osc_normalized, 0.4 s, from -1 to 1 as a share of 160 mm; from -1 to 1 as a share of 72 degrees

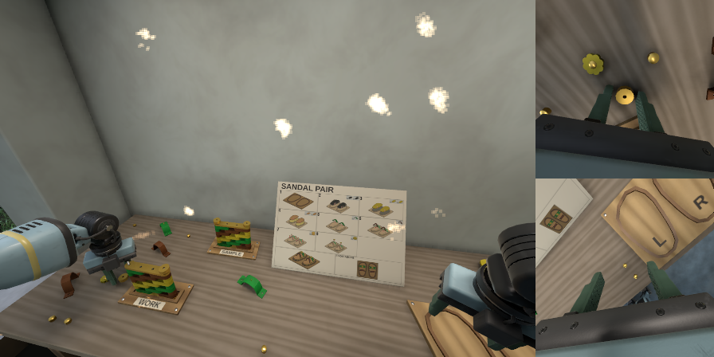R 425 -299 180, 23 -13 -96, -52 -86 -1, 66. L 497 542 15, -2 0 -100, 70 -71 -1, 36. Base. Camera 193 15 550, 89 15 -43, 16 -99 0

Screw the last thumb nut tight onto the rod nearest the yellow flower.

[0.000, 0.000, 0.000, 0.000, 0.000, 0.000, -0.21, 0.001, -0.001, 0.030, 0.000, 0.000, 0.000, 1.00, 0.000, 0.000, 0.000]
